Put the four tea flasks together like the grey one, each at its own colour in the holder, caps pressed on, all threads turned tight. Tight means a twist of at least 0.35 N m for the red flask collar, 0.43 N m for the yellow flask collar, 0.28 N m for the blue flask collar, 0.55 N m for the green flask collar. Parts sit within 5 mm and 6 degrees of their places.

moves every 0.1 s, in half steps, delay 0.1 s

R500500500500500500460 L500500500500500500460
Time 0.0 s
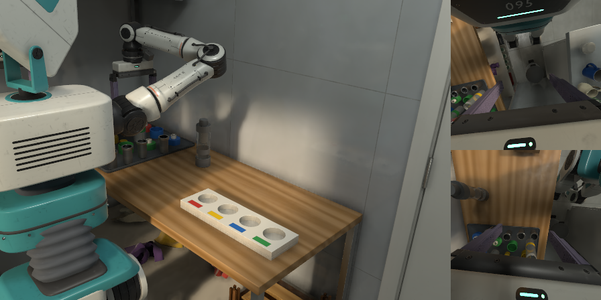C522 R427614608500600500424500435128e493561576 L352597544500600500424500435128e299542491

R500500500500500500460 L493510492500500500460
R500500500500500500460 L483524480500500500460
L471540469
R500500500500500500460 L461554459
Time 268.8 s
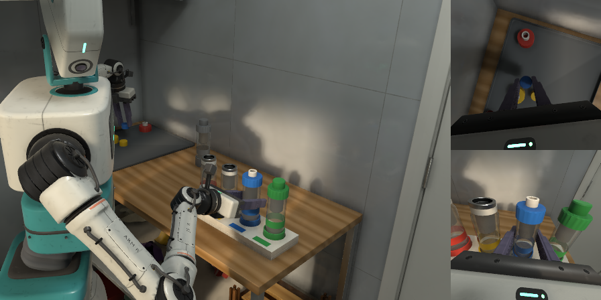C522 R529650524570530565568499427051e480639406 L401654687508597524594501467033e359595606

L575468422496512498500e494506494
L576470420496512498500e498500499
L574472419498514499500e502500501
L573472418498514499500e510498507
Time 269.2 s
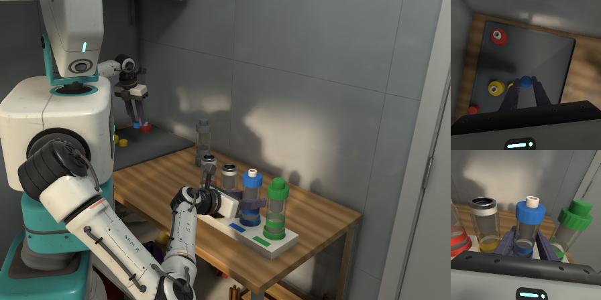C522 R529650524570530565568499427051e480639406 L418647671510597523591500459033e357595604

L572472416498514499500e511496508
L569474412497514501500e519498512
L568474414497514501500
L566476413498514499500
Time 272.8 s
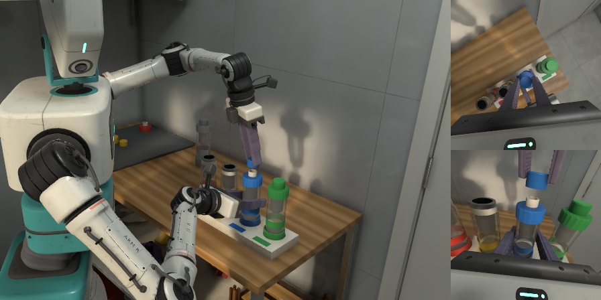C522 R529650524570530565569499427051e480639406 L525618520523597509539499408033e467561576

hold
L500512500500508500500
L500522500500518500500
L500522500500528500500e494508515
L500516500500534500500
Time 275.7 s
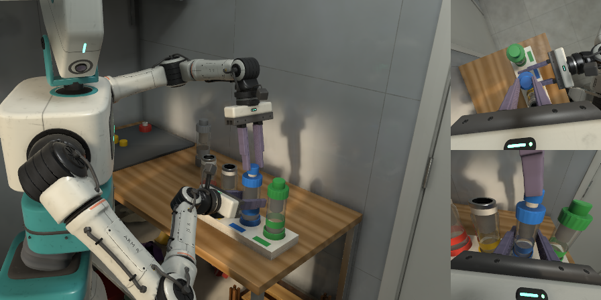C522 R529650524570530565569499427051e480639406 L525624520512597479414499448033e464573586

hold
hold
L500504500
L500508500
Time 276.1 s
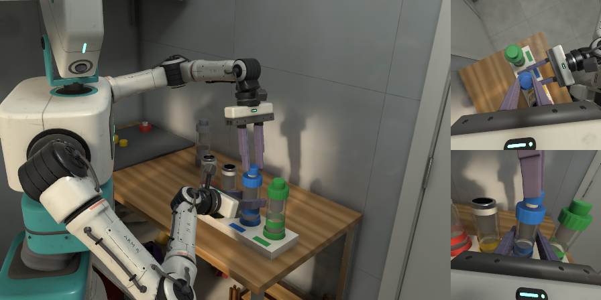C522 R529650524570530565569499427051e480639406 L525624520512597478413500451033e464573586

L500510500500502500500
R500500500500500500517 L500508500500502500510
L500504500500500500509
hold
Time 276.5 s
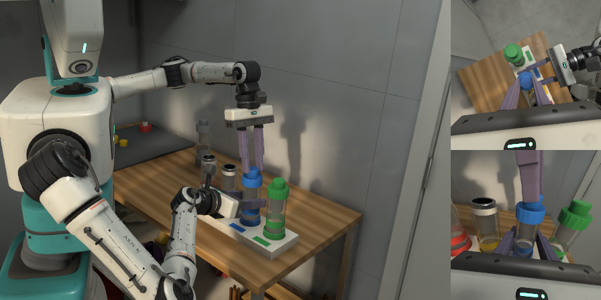C522 R529650524570530565568499427051e480640406 L525626520512597478412500452033e464574586

hold
hold
hold
L500500500502500501500
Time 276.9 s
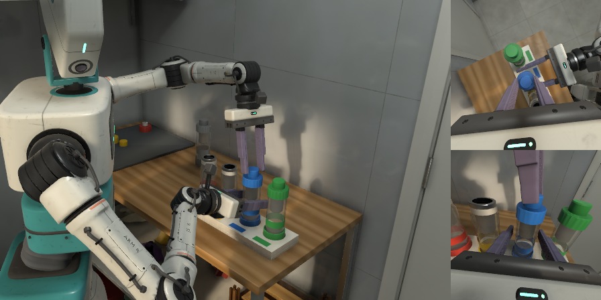C522 R529650524570530565569499427068e480640406 L525626520512597479413500451042e464574586

L500494500512500507500
L500488500523500512500
L500484500528500515500
L499484502527500514500
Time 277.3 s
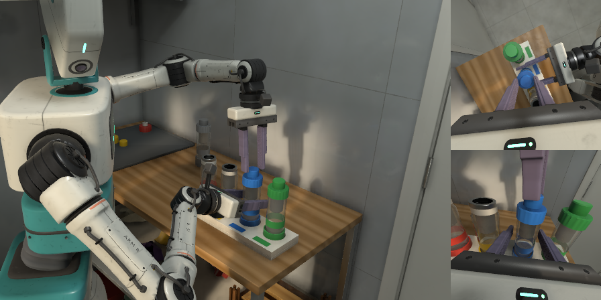C522 R529650524570530565568499427068e480639406 L525624520505599490413500451042e468571580

L499490502516500508500
hold
L499500502503500499500
L500500500501500498471
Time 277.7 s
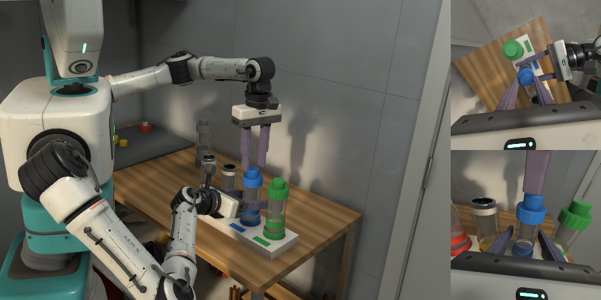C522 R529650524570530565569499427068e480640406 L525623520500600500413500451042e471567572

L501500498500500500500
L500500500
hold
hold
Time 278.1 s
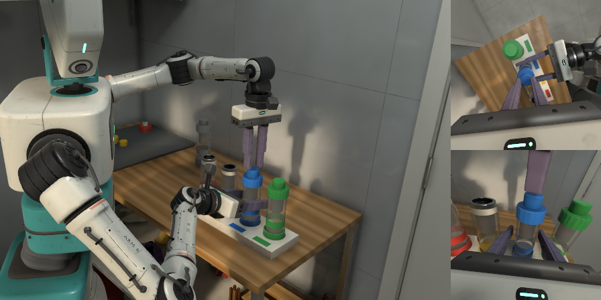C522 R529650524570530565569499427068e480639406 L525622520500600500413500451016e471567571

hold
hold
L500506500
L500512500
L500516500
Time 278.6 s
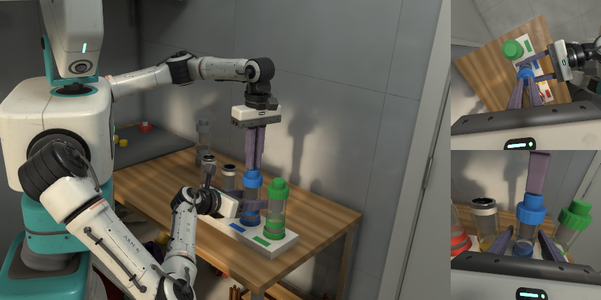C522 R529650524570530565569499427068e480639406 L525623520500600500413500451013e471568571

L500516500
L500520500
L502526501
L502534501
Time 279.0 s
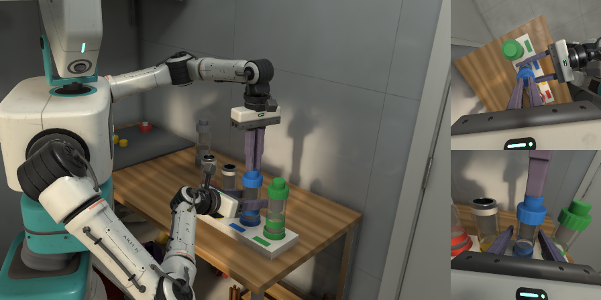C522 R529650524570530565569499427068e480639406 L525624520501600500413501451013e471568572

L502536501
L499538502
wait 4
R505502503
hold
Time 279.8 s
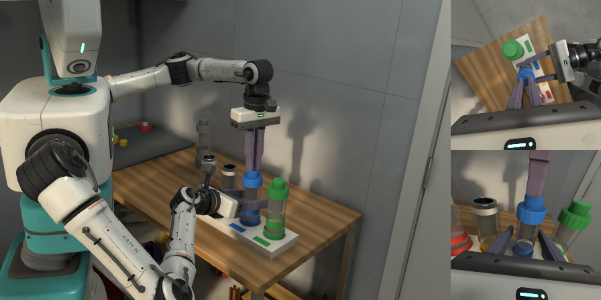C522 R529650524570530565569499427068e480640406 L525624520501600500413501451013e471568572

R506502501
hold
hold
hold
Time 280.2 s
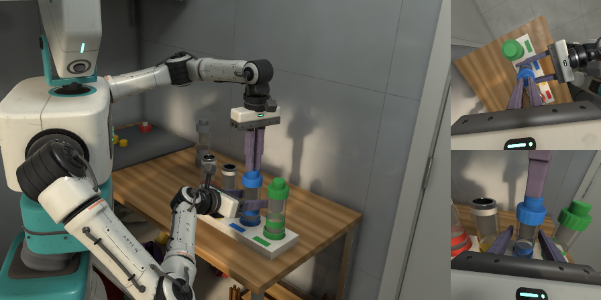C522 R529650524570530565569499427068e480639406 L525624520501600500413501451013e471568572

R491498491 L502520501
R478492477 L499500502
R469488468 L494480508502498501500
R462482464 L485462515500492500500
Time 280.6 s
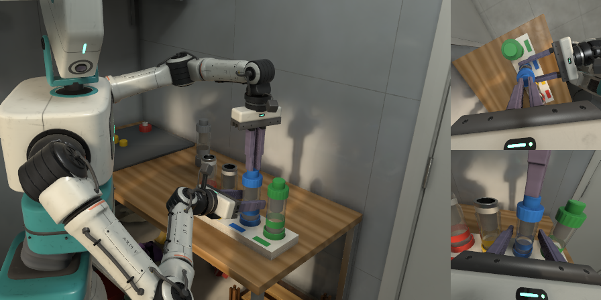C522 R526649521570530565569499427068e479640404 L525624520500600500413500451013e471568572

R456480459 L468460531498484499500e476474537
R453482461 L451472549500478500500
R448484484 L435486567500470500500
R441490509 L426496576500466500500
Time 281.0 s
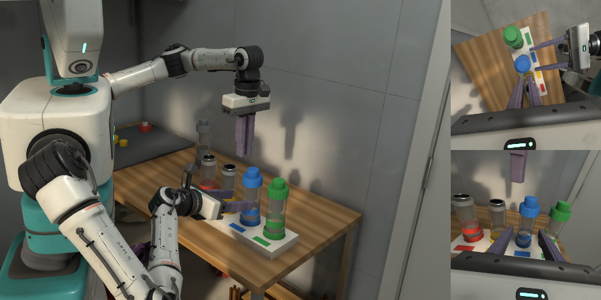C522 R516644513569530565569499427068e476639396 L516616529501600500420501440013e466564579

R438494535 L422506583499462502500
R444500550499498502500 L421512585499460502507
R459506560 L421514585501458503500
R476512562 L421516585501458503514
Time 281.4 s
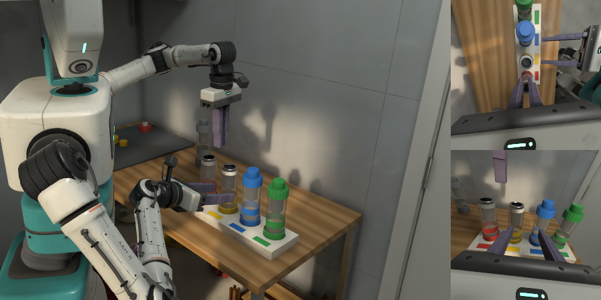C522 R504643521569531566569500428068e474645405 L500618547501600500441501419013e451566598

R506516557 L423518586501456503500
R532520551 L425520587501454503507
R540520544 L425520587501454503500e394522546
R538518538 L425520587499454502508e391524535
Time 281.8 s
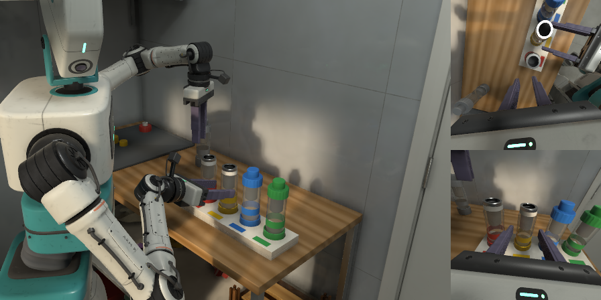C522 R507647533569531566569499428068e474647417 L483622566501600500471500404034e430571612

R535516532 L425518587500454500500e388532527
R529512527 L425518587502454501508e391536517
R515506515 L426518585501452503500
L426520585501452503507
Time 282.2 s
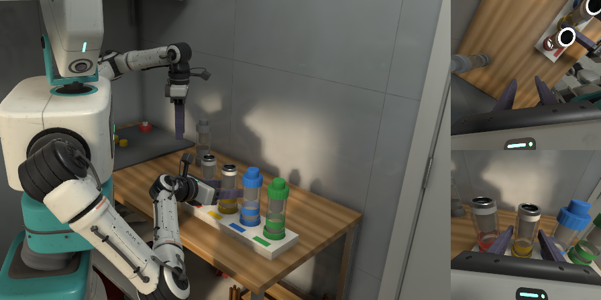C522 R513650540569531566569500428068e476645422 L466626585501600500506500400050e405577619

R500502500 L425518587502452501500
L426518588502452501508
L426518588501452503500e411534476
L427518586499452502505e424530473
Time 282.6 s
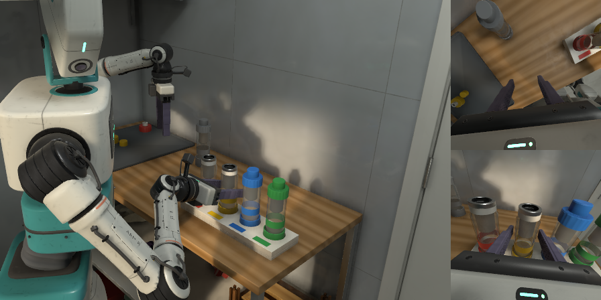C522 R514650540568531566569500428068e476645423 L450630604500600500542500409065e382585617

L427518586500452500500e424516469
L426518588502454501500e429492467
Re501498498 L426516588502454501500e435468465
Re502498501 L426516588502454501500e445460467
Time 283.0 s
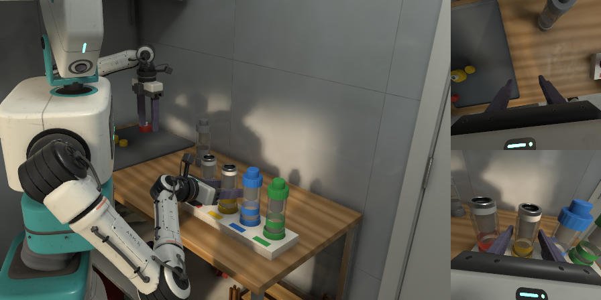C522 R513650540568531566569500428068e476646423 L434634623500600499572499430070e365588610

L426516588502454501500
L428516589502456501500
L428518589502456501500
L427520586502458501500e489502492
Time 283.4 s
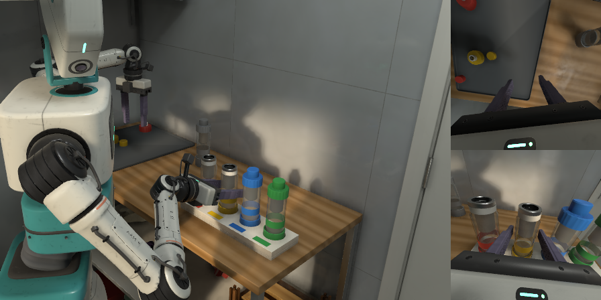C522 R513650540569531566569500428068e476645423 L418637642500600499591500459070e355582604

L427520586502458501500e496508498
L429522587502460501500
L429524587502462501500
L430528585502462501500
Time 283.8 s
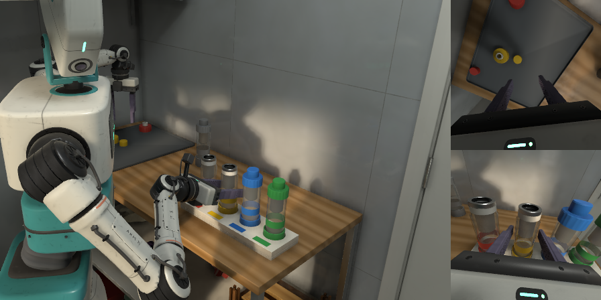C522 R513650540569531566569500428068e476645423 L402642661500600499599500489070e355582603

L436532577502466501500
L445538566502472501500e528508519
L459542551504482502500e525512518
L475544534504492502500e519512515
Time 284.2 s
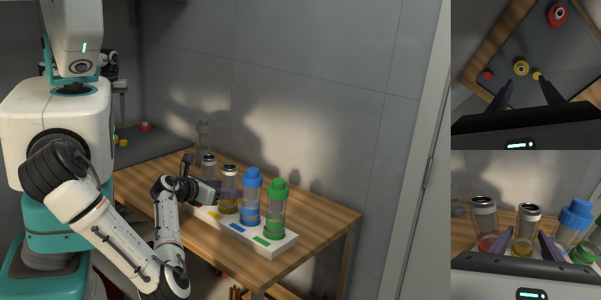C522 R513651540569531566569500428068e476645423 L388649677500600499599500514070e360583607

R500498500 L490538519502498501500
L498528508
L501516503
hold
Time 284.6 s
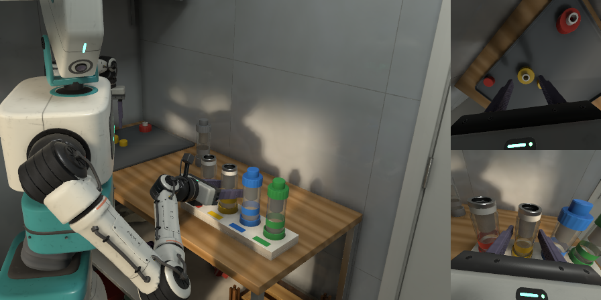C522 R513650540569531566569500428068e476645423 L385656680500600500599500516070e363584609

hold
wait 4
R498500499
R496500498
hold
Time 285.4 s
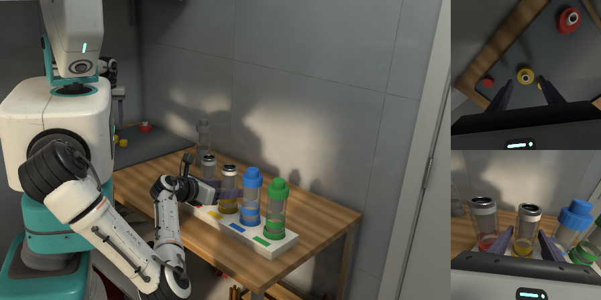C522 R513650540569531566569500428068e476645423 L385656681500600500599500515070e363585609

R500500500
hold
L500504500
L500520500
L500540500
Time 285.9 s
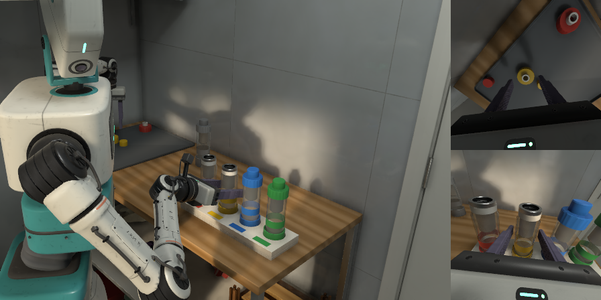C522 R513650540569531566569500428068e476645423 L385657681500600500599500515070e363585609

L500548500
L500546500
L500536500
L500524500
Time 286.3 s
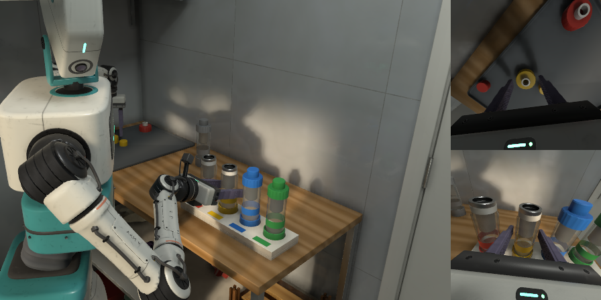C522 R513650540569531566569500428068e476645423 L385666680500600500599500515070e364586610

L500512500
hold
hold
L500500500500498500474
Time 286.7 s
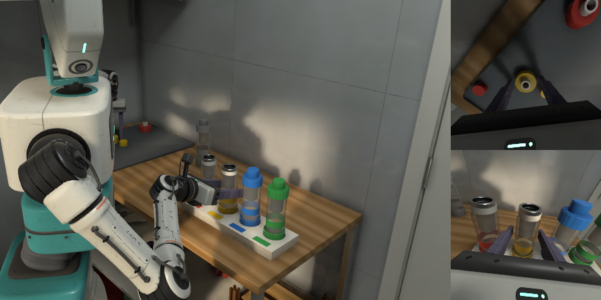C522 R513650540569531566569500428068e476645423 L385670680500600500599500515070e365587610

hold
L500500500500500500500
hold
hold
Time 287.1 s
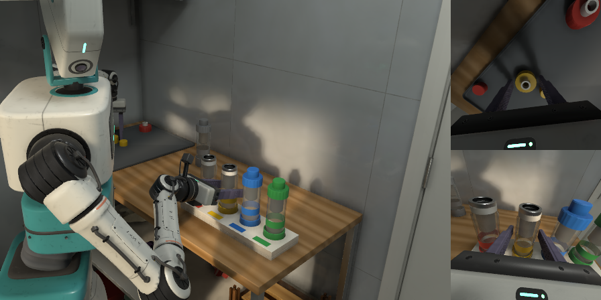C522 R513650540569531566569500428068e476645423 L385670681500600500599500516070e365587610

hold
hold
hold
L501476498
R499500502 L506450494e486496493
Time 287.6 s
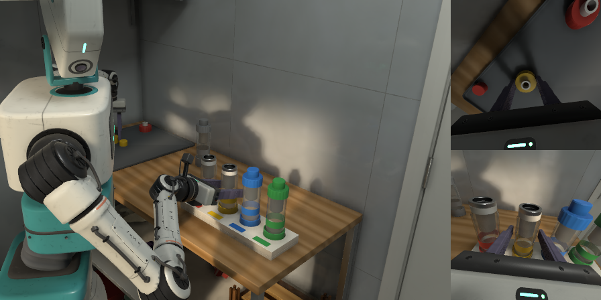C522 R513650540569531566569500428068e476645423 L385669680500600500599500516056e365587610

L512442481
R498500499500500500470 L525444466500498500500
L541452447500496500500
L554462431498496499500
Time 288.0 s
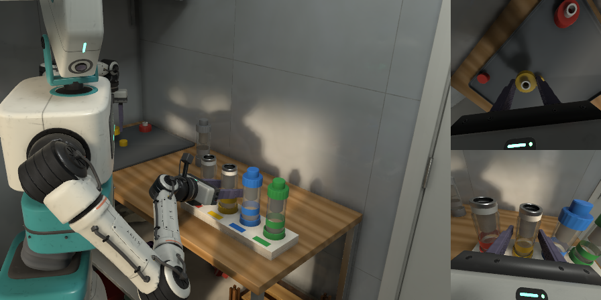C522 R513650540569531566569500428068e476645423 L389657675499600501599500517056e360585607

L562470422498496499500e472498481
L565474419498496499500e481502485
L566478417498496499500e489500492
L567480416496496498500e494500494
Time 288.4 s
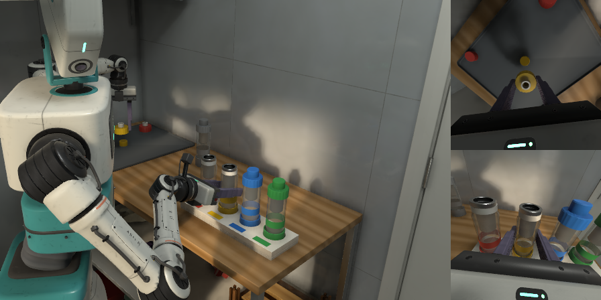C522 R513650540569531566569500428051e476645423 L403650658499600501598500520056e353583602

L569478417496496498500
L569478417498496499500
L571478418498494499500e516504513
L571476418
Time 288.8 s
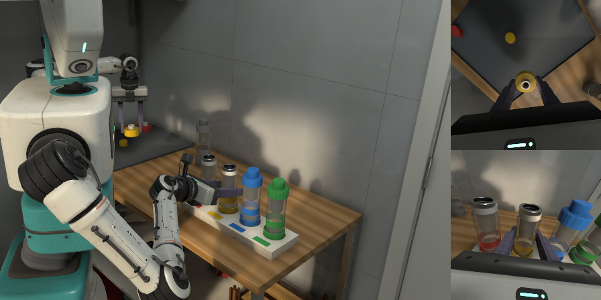C522 R513650540569531566569500428051e476645423 L417645640500600501597500523056e352582601

L568474418498496499500
L566474417497494501500
L570474419
L570472419498496499500
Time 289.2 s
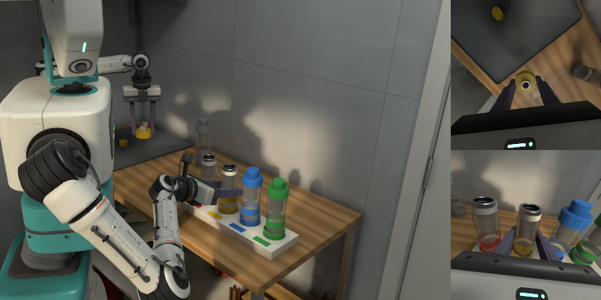C522 R513650540569531566569500428051e476645423 L432639622499600501596500527056e358582606

L569470421498494499500e563508535
L566470422498494499500
L568470423498494499500
L569470421
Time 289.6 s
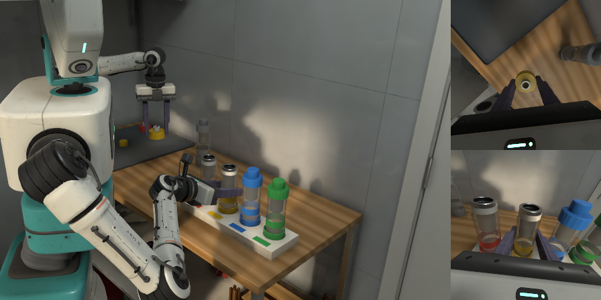C522 R513650540569531566569500428051e476645423 L447633605500600501595500530056e372583613

L569468421498496499500
L568468423500494500500
L568468423499494502500
L569470421498496499500
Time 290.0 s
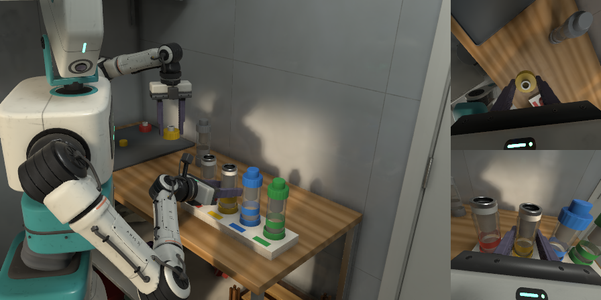C522 R513650540569531566569500428051e476645423 L462626588500600501594500534056e395583619

L569470421498496499500e613480487
L569470421498494499500e603464480
L571470422e595448471
L571472422500496500500e588438463
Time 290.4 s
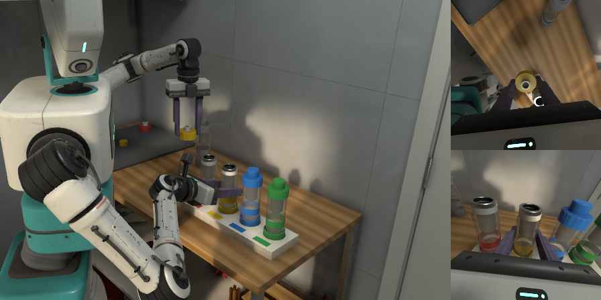C522 R513650540569531566569500428051e476645423 L477619570499600500593501537056e421578617

L571474422501496498500e581434454
L572478423499496497500e571432447
L572484423499496497500e569444442
L572490425499496497500e565452437
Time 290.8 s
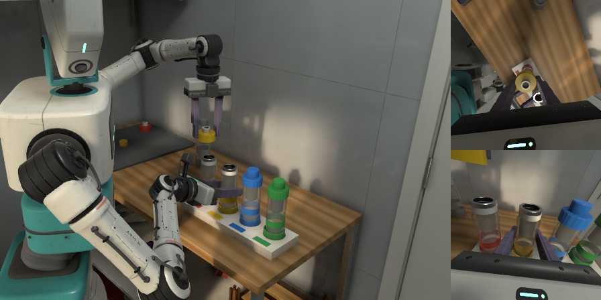C522 R513650540569531566569500428051e476646423 L493614553499600501592501540056e439564606

L566502431498496499500e559468441
L559514441e552488448
L543528457
L528536472499500497500
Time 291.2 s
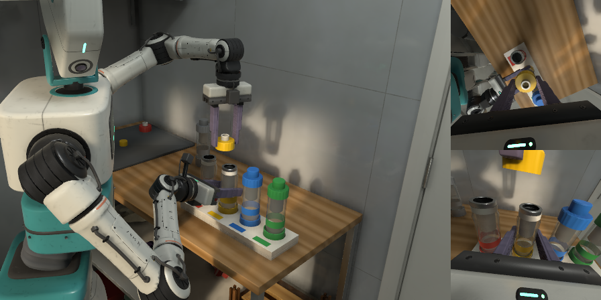C522 R513650540569531566569500428051e476645423 L506615539499600500591501542056e453557593

L516536483
L506528494
L501516498
hold
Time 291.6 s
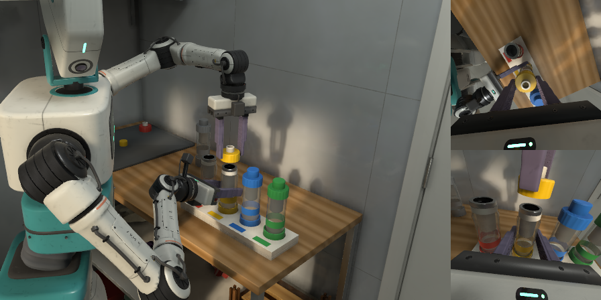C522 R513650540569531566569500428051e476645423 L509622536500600500590500543056e457559590

hold
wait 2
L499510502
L499520502
L498524499
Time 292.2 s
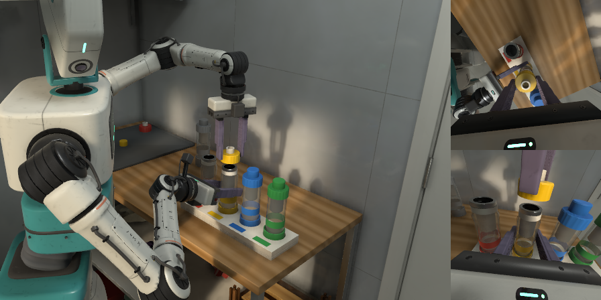C522 R513650540569531566569500428051e476645423 L509623536500600500591500543056e457560590

L500520500
L500516500
L500512500500502500500
L500510500500516500500
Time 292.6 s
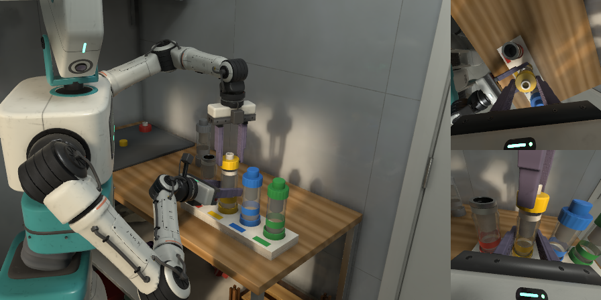C522 R513650540569531566569500428051e476645423 L509628536500600500591500542056e457562591

L500508500500530500500
L500506500500538500500
L500506500500538500500
L500506500500538500500
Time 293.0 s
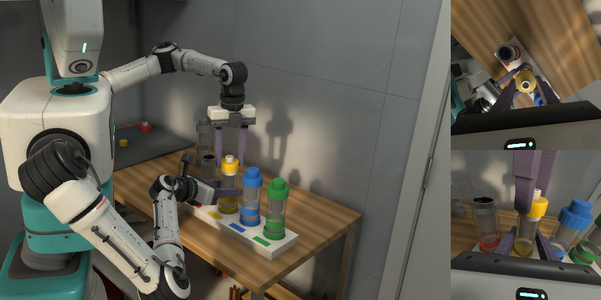C522 R513650540569531566569500428051e476645423 L509629536500600500597500524056e458564591

L500504500500538500500
L500506500500538500500
L500504500500538500500
L500502500499538502500
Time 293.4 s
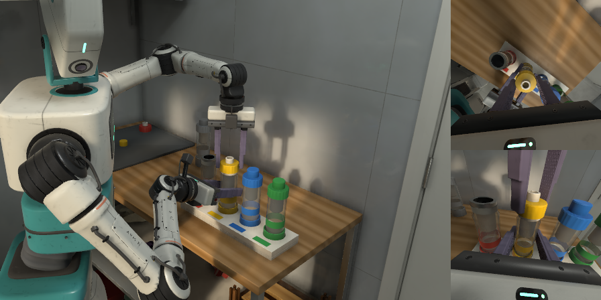C522 R513650540568531566570500428051e476645423 L509630536500600500600500496056e458565591

L500504500500536500500
L500504500500524500500
hold
hold
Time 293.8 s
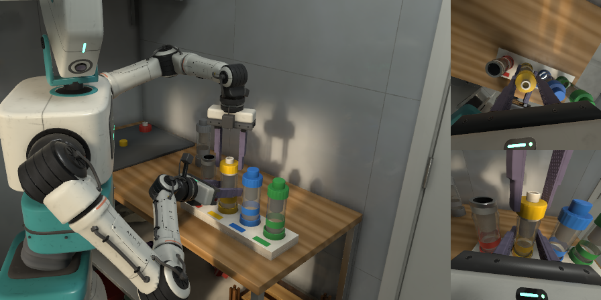C522 R513650540569531566569500428051e476645423 L509630536500600500596500472056e458566591

L500504500500544500500
L500504500500590500500
L500504500500606500500
L500504500500608500500e502508501
